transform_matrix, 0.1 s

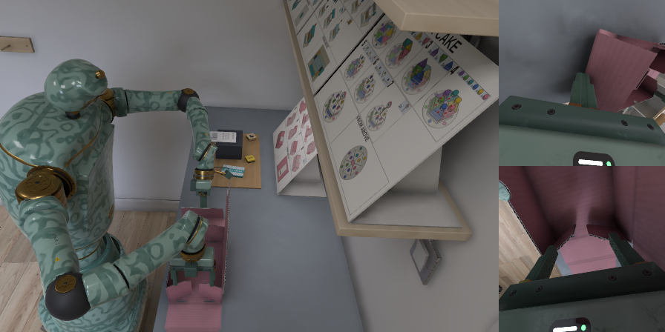R 485 -322 85, 0 -2 -100, 100 1 0, 89. L 484 -23 48, 1 -49 -87, 3 -87 49, 0. Base. Camera 584 -935 993, 4 78 -62, 100 0 6
right matrix: -0.006 1.000 -0.002 0.485 1.000 0.006 -0.018 -0.322 -0.018 -0.002 -1.000 0.085; gripper: 0.089
left matrix: 1.000 0.030 0.006 0.484 0.029 -0.869 -0.494 -0.023 -0.009 0.494 -0.870 0.048; gripper: 0.000
base: 0.000 0.000 0.000

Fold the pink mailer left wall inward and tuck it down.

right matrix: -0.004 1.000 -0.002 0.485 1.000 0.004 -0.008 -0.321 -0.008 -0.002 -1.000 0.076; gripper: 0.087
left matrix: 1.000 0.028 0.005 0.484 0.027 -0.864 -0.502 -0.039 -0.010 0.502 -0.865 0.065
